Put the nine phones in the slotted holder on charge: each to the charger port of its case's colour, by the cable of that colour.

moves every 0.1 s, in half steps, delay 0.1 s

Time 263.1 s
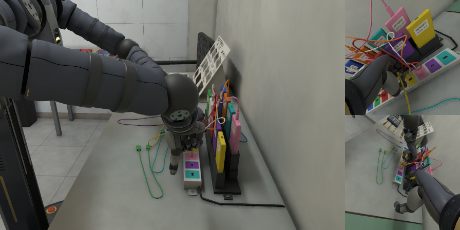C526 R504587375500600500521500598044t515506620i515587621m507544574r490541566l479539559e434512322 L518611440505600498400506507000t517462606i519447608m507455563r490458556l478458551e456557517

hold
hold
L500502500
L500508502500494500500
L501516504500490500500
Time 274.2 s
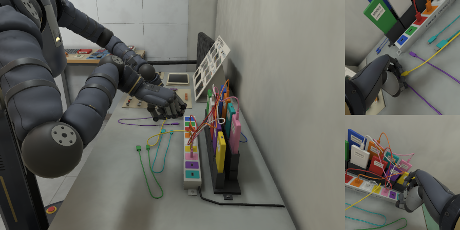C526 R501586426530595506594471485013t518527606i518567608m506544574r490541566l478539560e452562348 L497630517500600500403500525000t517465606i519443608m506456568r490460560l479460555e419553576

R518484556488468489500 L500454502500506500500e505468515
R513484557486464489500 L500442500500514500500t503481488m500500497r500499498l500499498
R508484553484460488500 L499430494498528500500
R505486550485460486500 L497426487494542501500
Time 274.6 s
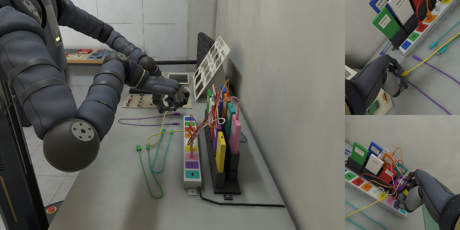C526 R504583438536593505592463512013t518527606i518567608m506544574r490541566l478539560e458562353 L497619517500600500405500532001t517465607i518443608m507456564r491460558l479459552e420545580

R502486546485460486500 L497424470487554501500m500499499r499499499l500499499
R498488543487460487500 L495432452479558501500
R495488538486460489500 L495448435469552503500
R494488535484460488500 L493466426457542506500r500498499
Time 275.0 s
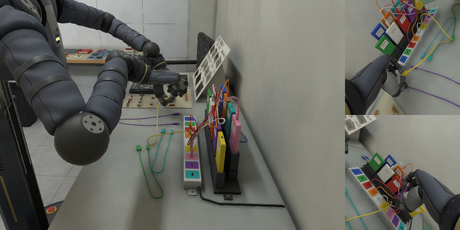C526 R505580448544590506580458542013t518527606i518567608m506544574r490541566l478539560e461560354 L496604509498599489424505565001t518465607i518443608m507455563r490459557l478458551e424536581

R488488532485460486500e516472492 L494478422446530510500
R484490533485460486500 L493486424440520512500
R480492532484460488500 L494488429437508516500
R474494533486458489500 L493490433436500518500
